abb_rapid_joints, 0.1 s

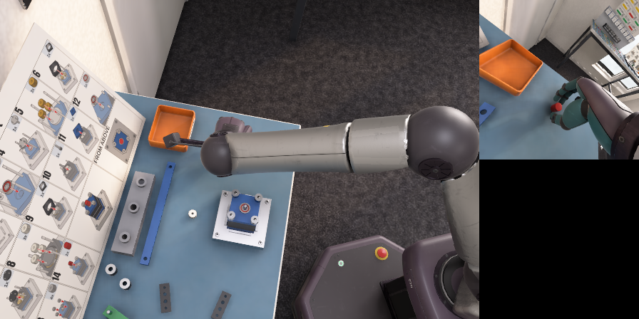R joints 45 44 16 80 -55 63 109, 462 -417 20, 0 0 -100, -41 -91 0, 24, tips 15 27 124, 24 66 126, 6 66 126, -10 41 65, -22 39 59. Torso joints 610. Base. Camera 584 14 925, -15 -40 -91, -97 24 6
MoveAbsJ [45.5,44.1,15.8,80.4,-55.4,63.1,109.4], vmax, fine, tool0;
g_MoveTo 24.5;
Set_thumb [15.2,26.7,124.4];
Set_index [23.9,66.2,125.5];
Set_middle [6.4,66.3,125.7];
Set_ring [-9.9,40.8,65.0];
Set_little [-21.6,39.3,59.1];
Set_torso [610.0];
Set_base [0.0,0.0,0.0];

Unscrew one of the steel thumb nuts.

MoveAbsJ [45.5,43.8,15.9,80.4,-55.3,63.3,109.3], vmax, fine, tool0;
g_MoveTo 24.3;
Set_thumb [15.4,26.8,124.4];
Set_index [23.2,66.7,125.6];
Set_middle [6.4,66.2,125.8];
Set_ring [-9.9,40.3,65.3];
Set_little [-21.3,39.4,59.2];
Set_base [-0.1,0.1,0.0];
